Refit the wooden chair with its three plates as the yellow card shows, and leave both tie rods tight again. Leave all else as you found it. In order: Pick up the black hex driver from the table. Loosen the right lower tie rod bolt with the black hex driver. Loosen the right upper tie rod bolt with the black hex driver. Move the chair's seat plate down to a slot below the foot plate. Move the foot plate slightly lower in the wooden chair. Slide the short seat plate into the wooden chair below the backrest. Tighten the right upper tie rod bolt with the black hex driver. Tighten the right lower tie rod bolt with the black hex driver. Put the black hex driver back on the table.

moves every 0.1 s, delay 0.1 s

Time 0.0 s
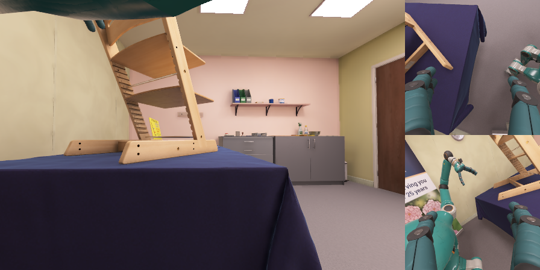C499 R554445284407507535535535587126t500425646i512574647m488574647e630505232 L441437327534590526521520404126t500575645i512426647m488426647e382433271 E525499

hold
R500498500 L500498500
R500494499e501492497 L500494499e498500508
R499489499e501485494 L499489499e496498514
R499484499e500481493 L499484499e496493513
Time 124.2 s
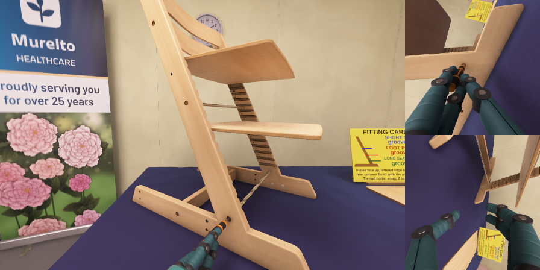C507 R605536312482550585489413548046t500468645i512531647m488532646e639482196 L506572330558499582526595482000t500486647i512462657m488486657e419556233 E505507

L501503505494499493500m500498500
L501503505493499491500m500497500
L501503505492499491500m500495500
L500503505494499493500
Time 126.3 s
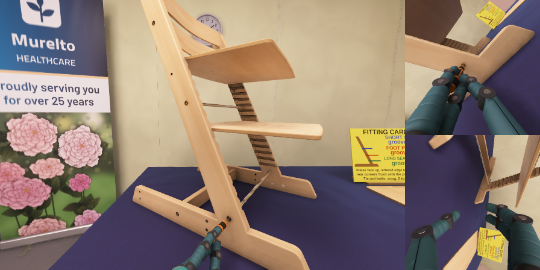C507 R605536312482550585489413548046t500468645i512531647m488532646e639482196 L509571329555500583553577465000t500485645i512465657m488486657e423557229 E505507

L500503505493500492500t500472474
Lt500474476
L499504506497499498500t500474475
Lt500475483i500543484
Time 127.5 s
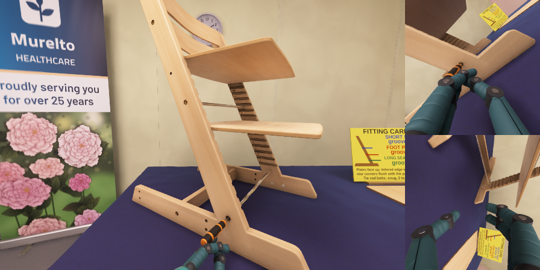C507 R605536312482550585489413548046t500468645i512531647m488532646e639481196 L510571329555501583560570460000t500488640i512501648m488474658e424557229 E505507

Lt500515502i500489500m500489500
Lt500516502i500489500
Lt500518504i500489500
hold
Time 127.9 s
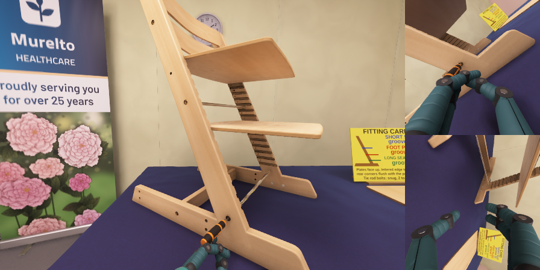C507 R605536312482550585489413548046t500468645i512531647m488532646e639481196 L510571329555501584560569460000t500496636i512507640m488474658e424557229 E505507

hold
L497498502
L496498500
L493499495
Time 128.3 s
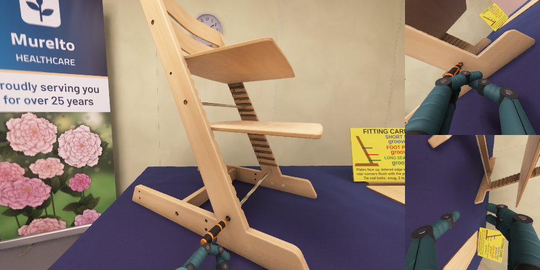C507 R605536312482550585489413549046t500468645i512531647m488532646e639481196 L510572329555501584560569460000t500500636i512508637m488473658e424557229 E505507

L491499490t500529510i500485508
L489499486i500478510
L490499483t500529509i500484508m500493500
L490500484t500520503i500492504m500495500
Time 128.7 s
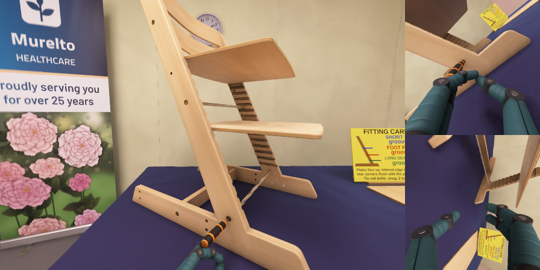C507 R605536311482550585489413549046t500468645i512531647m488532646e639481196 L506571324555501584560569460023t500520644i512497644m488464658e421558225 E505507

L491500487i500502499m500495499
L494500491t500505500
L496500495i500502499
L498500497
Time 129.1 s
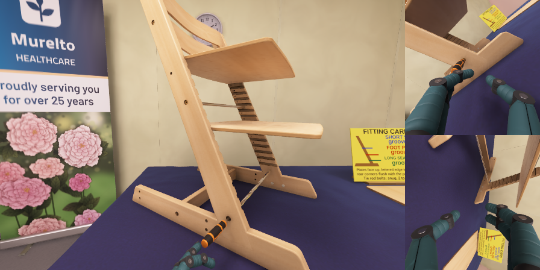C507 R605536312482550585489413549046t500468645i512531647m488532646e639481196 L503571319555501584560569460039t500533645i512494645m488460657e417558220 E505507

Li500501500
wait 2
Lt500502501i500497501m500498500
Lt500508502i500481506m500489498
Lt500526504i500461508m500481496
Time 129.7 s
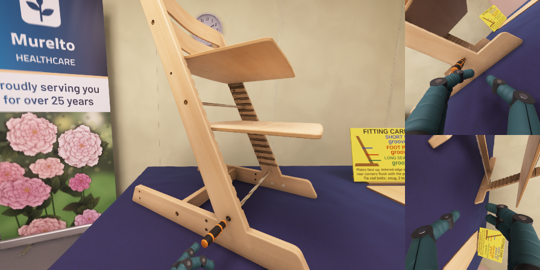C507 R605536311482550585489413549046t500468645i512531647m488532646e639481196 L502571318555501584560569460042t500535646i512494645m488458657e416558219 E505507

Lt500533501i500448505m500478494
Lt500532498i500454500m500477492
Lt500518497i500465495
Lt500509498i500479494m500488495
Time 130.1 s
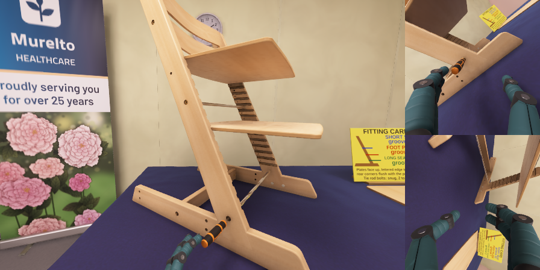C507 R605536311482550585489413549046t500468645i512531647m488532646e639481196 L502571319555501584560569460113t500569648i512442652m488435651e416558219 E505507

Lt500505498
hold
Lt500497499i500504500m500503499
Lt500483505m500506501
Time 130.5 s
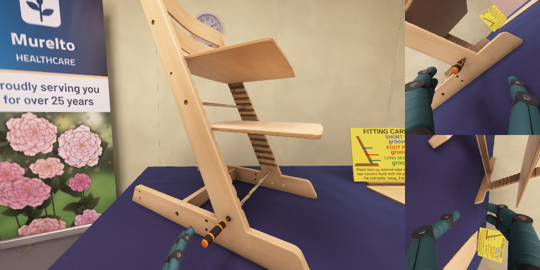C507 R605536311482550585489413549046t500468645i512531647m488532646e639481196 L502571319555501584560569460126t500575646i512427647m488426647e416558219 E505507

Lt500467508i500507501m500507501
Lt500467506i500507500m500509501
Lt500467503i500507500m500508501
Lt500471499i500507499m500508500
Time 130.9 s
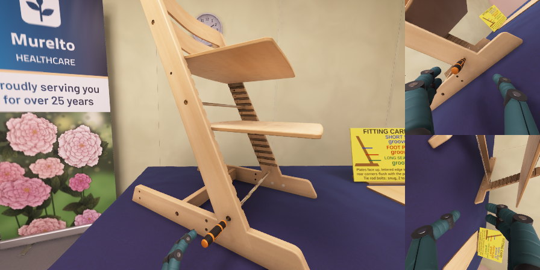C507 R605536312482550585489413549046t500468645i512531647m488532646e639481196 L502571319555501584560569460091t500544653i512436648m488436648e416558219 E505507

Lt500476498i500508500m500508500
Lt500482496i500508499m500508499
Lt500487495i500507499m500508499
Lt500489494m500508499
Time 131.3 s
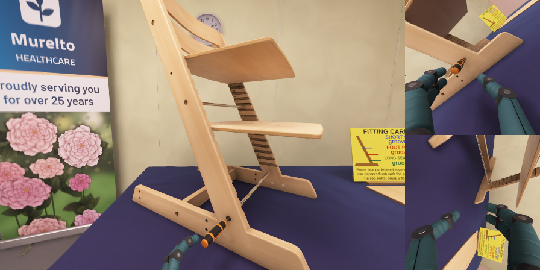C507 R605536312482550585489413549046t500468645i512531647m488532646e639481196 L502571319555501584560569460054t500516650i512446647m488445648e416558219 E505507

Lt500491494m500506499
hold
hold
L499500501502500503500
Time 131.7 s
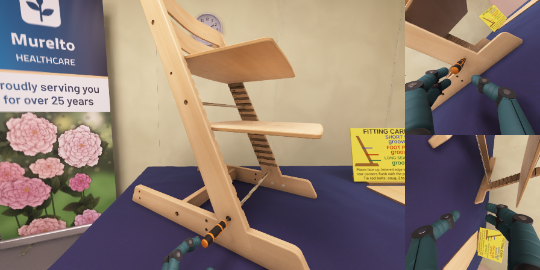C507 R605536312482550585489413549046t500468645i512531647m488532646e639481196 L502571319555501584560569460038t500506644i512449647m488452647e416558219 E505507

L498500502505500506500
L496500504510500511500
L495500504514500517500
L494501505517500521500
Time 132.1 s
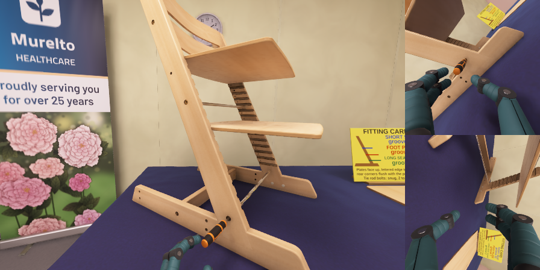C507 R605536312482550585489413549046t500468645i512531647m488532646e639481196 L501571320555499584550581468038t500505644i512449647m488452647e415557220 E505507

L493501505519500524500
L493500505520501526500
L494501504519501526500
L495500504518500526500e496497503
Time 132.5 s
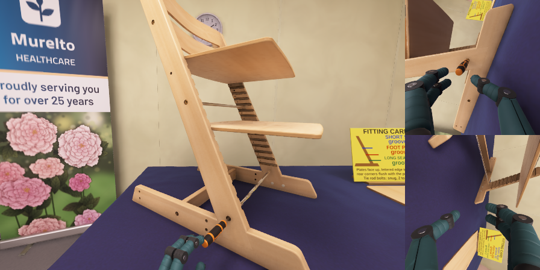C507 R605536312482550585489413549046t500468645i512531647m488532646e639481196 L498571322556495583516599495038t500505644i512449647m488452647e412556224 E505507

L495500504518500526500e497498501
L495499504516500524500e498499500
L496500503513500520500e499500498
L497499502510500514500e499500498
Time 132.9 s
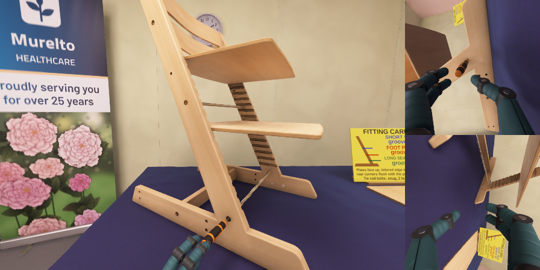C507 R605536311482550585489413549046t500468645i512531647m488532646e639481196 L496572323557496582479596520038t500505644i512449647m488452647e411555225 E505507

L498500501506500509500
L499500500503500505500
L500499500
hold
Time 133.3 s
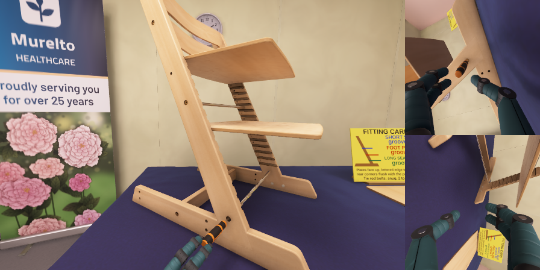C507 R605536312482550585489413549046t500468645i512531647m488532646e639481196 L495571324558496581468590528038t500505644i512449647m488452647e411555224 E505507

hold
L501499502499500500500
L501498505498500501500
L504498509497500501500
L506498512498500501500
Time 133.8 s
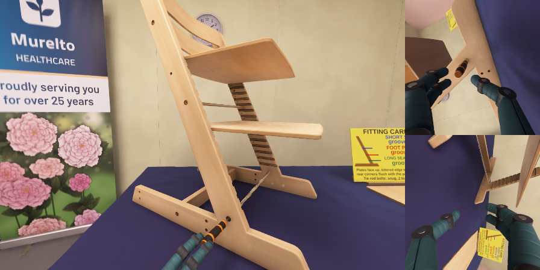C507 R605536312482550585489413549046t500468645i512531647m488532646e639481196 L496571325558498581467591526038t500505644i512449647m488452647e412556223 E505507

L508498515499500501500
L510499515499500501500
L510499513
L507499510
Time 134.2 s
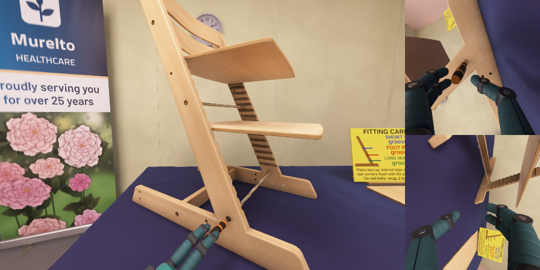C507 R605536311482550585489413549046t500468645i512531647m488532646e639481196 L500570331558500581466591524038t500505644i512449647m488452647e418557226 E505507

L505499507
L503499504
hold
hold
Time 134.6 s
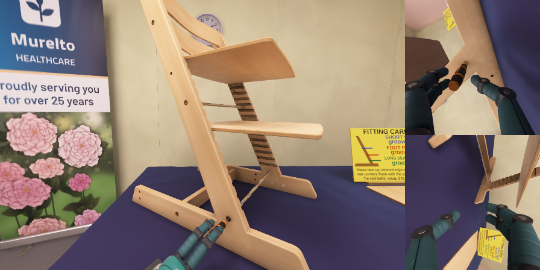C507 R605536311482550585489413549046t500468645i512531647m488532646e639481196 L502570334558500581466591524038t500505644i512449647m488452647e421557228 E505507

hold
Lt500497500i500502501m500502501
Lt500487500i500516504m500509505
Lt500468494i500526509m500524508
Lt500462490i500536508m500532508
Lt500468487i500530505m500532504
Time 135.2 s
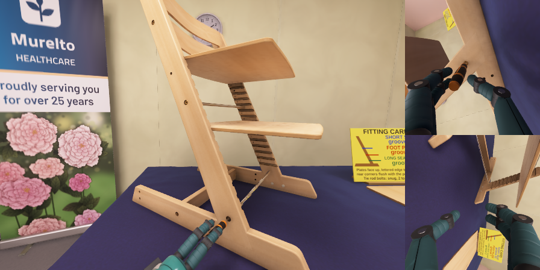C507 R605536312482550585489413549046t500468645i512531647m488532646e639481196 L502570334558500581466591524018t500494644i512459651m488459651e422557228 E505507

L502498501500501500500t500475486i500530501
Li500531499m500521498
Lt500472482i500533498
Lt500469479i500536498m500512498
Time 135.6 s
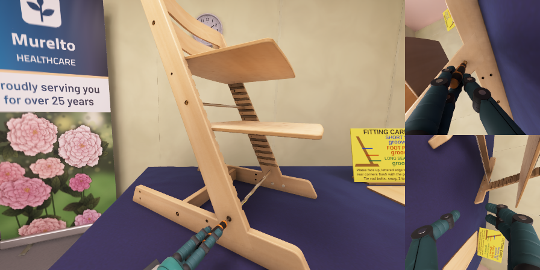C507 R605536312482550585489413549046t500468645i512531647m488532646e639481196 L501570334558501581465591524001t500488648i512458657m488482657e421557228 E505507

L503499502t500466477i500539497m500514497
L501500501t500464474i500545495m500515497
L500500500t500462471i500550493m500513497
Lt500460468i500553492m500514497
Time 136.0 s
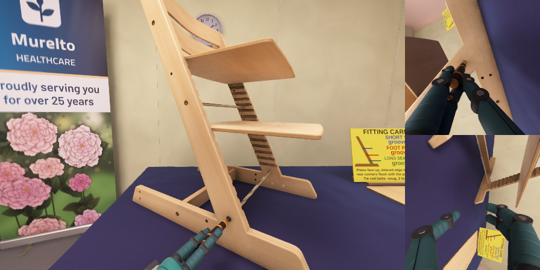C507 R605536312482550585489413549046t500468645i512531647m488532646e639481196 L501570333558501581465591523000t500487648i512457657m488484657e421557227 E505507

L502500500502500499500t500460467i500556490m500515497
L502502500504500497500t500459466i500559488m500516497
L501503500505501497500t500459465i500562487e477486529
L500503500t500459463i500563486m500519496
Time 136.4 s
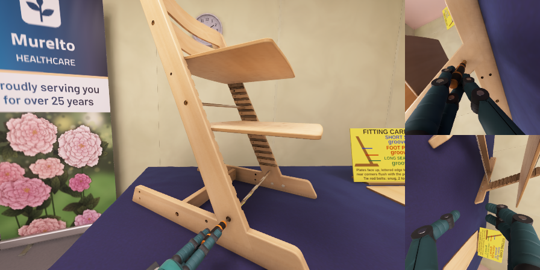C507 R605536312482550585489413549046t500468645i512531647m488532646e639482196 L501571333557499582467591524000t500487648i512459657m488484657e420557229 E505507

L501502501t500458462i500567483m500509498
L502502503503501502500t500458461i500566484m500506499
L503502505503501501500t500457459i500568482m500504499
L504503504500501497500t500457458
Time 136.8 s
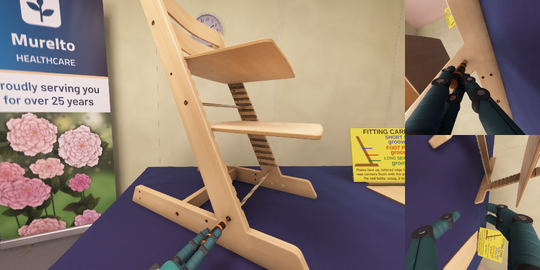C507 R605536312482550585489413549046t500468645i512531647m488532646e639481196 L501571334557497582467591526000t500487648i512459657m488484657e417555233 E505507

Li500567482m500507499
L502502503501501500500t500457457i500570480
L502502503502501502500t500457455i500569481m500508498
Lt500457454i500570479m500510498
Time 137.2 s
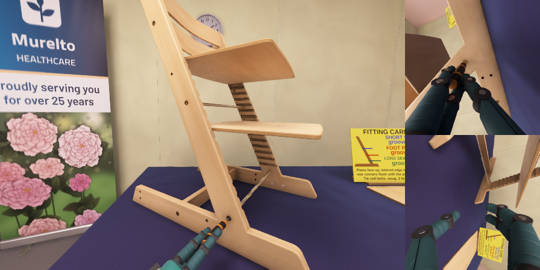C507 R605536312482550585489413549046t500468645i512531647m488532646e639481196 L501571334557497582469592525000t500487648i512459657m488483657e417555234 E505507

Li500569480m500510498
L503503503502501500500i500570479m500510498
Lt500457453i500570480m500511498
Lm500512498
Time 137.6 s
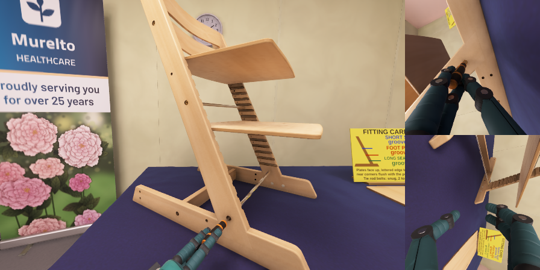C507 R605536312482550585489413549046t500468645i512531647m488532646e639481196 L501571334557496582468591526000t500487647i512459657m488484657e417554234 E505507

Lt500458454m500513498
L503502502499501499500t500458455
L504501501496502496500t500458454m500509498
L505501501494502494500t500459454m500504499
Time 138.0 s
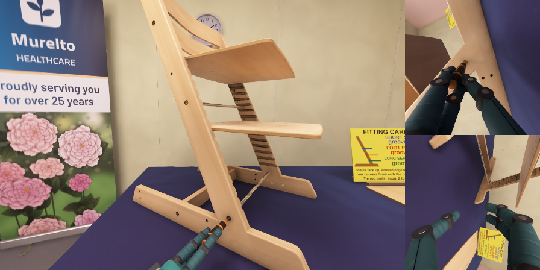C507 R605536312482550585489413549046t500468645i512531647m488532646e639481196 L501571334558497582469592526000t500487647i512460657m488485657e417554234 E505507

L505502501494501492500t500460456m500503500
L505502501496501493500t500458454
L504501502498501496500t500460457m500505499
Lm500507499
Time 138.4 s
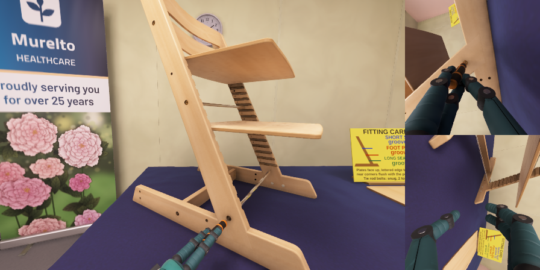C507 R605536312482550585489413548046t500468645i512531647m488532646e639481196 L502571334558497581478596519000t500487647i512460657m488484657e417554234 E505507

L504501502t500460458m500508498
Lt500461459m500508498
L504501502497502497500t500461460m500509498
L505500501493502494500t500462461
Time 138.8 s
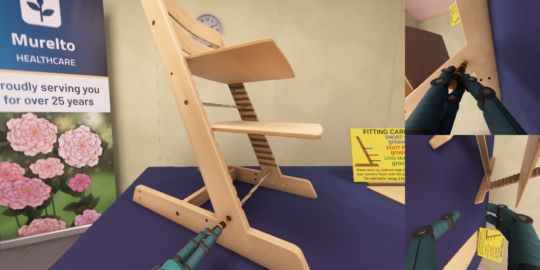C507 R605536312482550585489413548046t500468645i512531647m488532646e639481196 L502571334558497582478596519000t500488647i512460657m488485657e417555234 E505507

L505500501492502492500t500462462m500509498
L505500501492502490500t500463463m500511498
L505500502494501491500t500463464m500512497
L504500503496501495500t500463465
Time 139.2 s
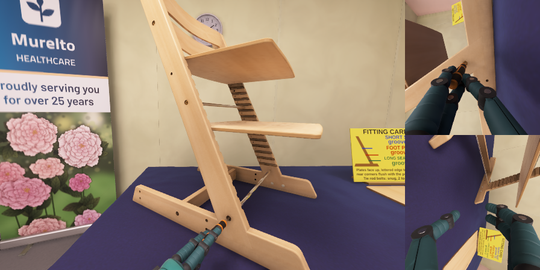C507 R605536312482550585489413548046t500468645i512531647m488532646e639481196 L502571333558499581487598511000t500488647i512461657m488485657e418555233 E505507

Lt500464466m500512497
Lt500465467
Lt500465468m500511497
L503500504498501497500t500466469m500512497
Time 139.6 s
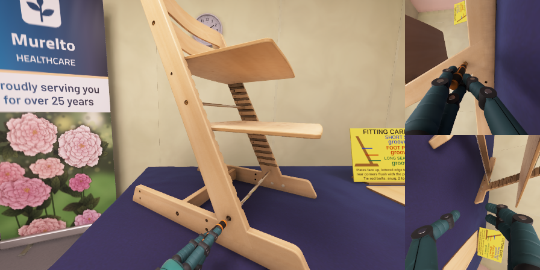C507 R605536312482550585489413548046t500468645i512531647m488532646e639481196 L503571333559499581490599509000t500489647i512462657m488489656e418555233 E505507

L503499503495500494500t500466469
L503499503493500492500
L504500503493500490500m500510498
L503500503494500492500t500466469
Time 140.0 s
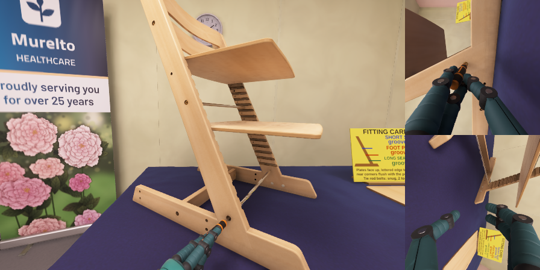C507 R605536312482550585489413548046t500468645i512531647m488532646e639481196 L503571332559499581498600503000t500490647i512464657m488490656e418555233 E505507

L502500504m500509498
Lm500512497
Lt500465470
L501500505498500498500t500464468m500510498
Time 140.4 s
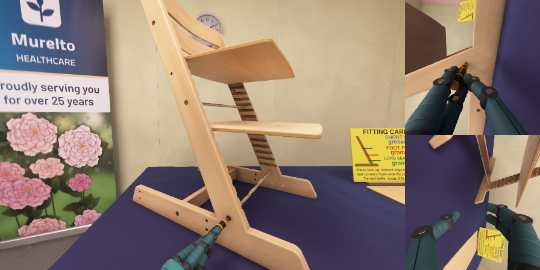C507 R605536312482550585489413548046t500468645i512531647m488532646e639481196 L504571332559499581502600500000t500490647i512465658m488490656e418555233 E505507

L501500504496500496500i500565479m500509498
L502499503494500493500m500508498e503500501
L503499503492499491500i500564479m500508498
L503499503492499490500m500505499e503500501
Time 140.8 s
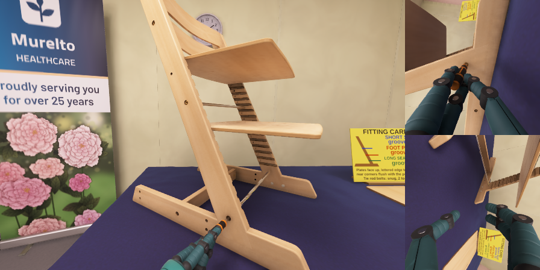C507 R605536312482550585489413548046t500468645i512531647m488532646e639481196 L504571332558499581507600496000t500490647i512465658m488489656e418555232 E505507

L502499504493500491500t500466471m500506499
Li500564479m500503500
Lt500466470
Lt500464469m500499500
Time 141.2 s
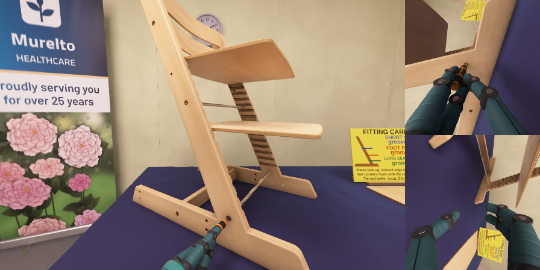C507 R605536312482550585489413548046t500468645i512531647m488532646e639481196 L505571331558499581513599491000t500490647i512465658m488490656e418555232 E505507

hold
L501499505496499495500m500497500
L502498504494499492500
L503498503492499490500m500494501
